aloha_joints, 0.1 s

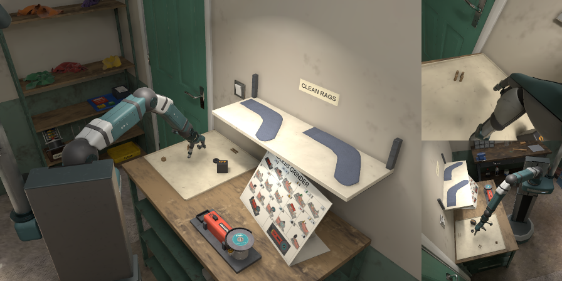R joints 43 73 70 0 13, 589 -459 70, 11 8 -99, 60 -80 0, 72, tips 15 -13 123, 15 106 124, 6 44 74. Torso joints 825. Base. Camera -979 -259 1139, 83 -15 -54, -19 -98 -2
[0.746, 1.272, 1.217, -0.005, 0.228, 0.75, 0.015, -0.013, 0.123, 0.015, 0.106, 0.124, 0.006, 0.044, 0.074, 0.825, 0.000, 0.000, 0.000]

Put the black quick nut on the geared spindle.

[0.746, 1.273, 1.216, -0.005, 0.227, 0.75, 0.015, -0.013, 0.123, 0.016, 0.105, 0.124, 0.006, 0.044, 0.074, 0.825, 0.000, 0.000, -0.071]
